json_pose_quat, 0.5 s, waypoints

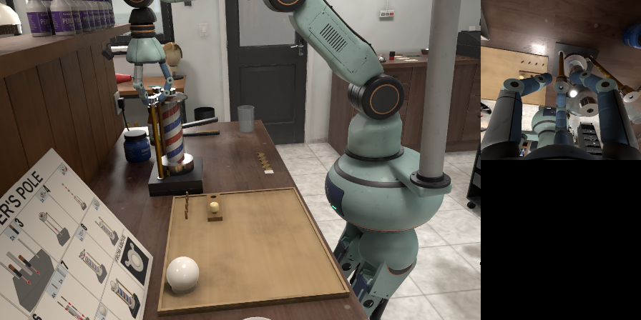R 599 8 280, 1 1 -100, -35 -94 -1, 34, tips 0 -24 146, 22 12 146, -22 13 146. Base. Camera 454 982 494, -8 -92 -39, -99 10 -3
{"arm": {"position": [0.599, 0.008, 0.280], "rotation": [0.004, -0.984, 0.180, -0.004], "gripper": 0.034, "thumb": [0.000, -0.024, 0.146], "index": [0.022, 0.012, 0.146], "middle": [-0.022, 0.013, 0.146]}, "base": [0.000, 0.000, 0.000]}

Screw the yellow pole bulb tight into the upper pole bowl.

{"arm": {"position": [0.579, 0.031, 0.301], "rotation": [0.004, -0.999, 0.053, -0.003], "thumb": [0.000, -0.025, 0.146], "index": [0.021, 0.012, 0.146]}}
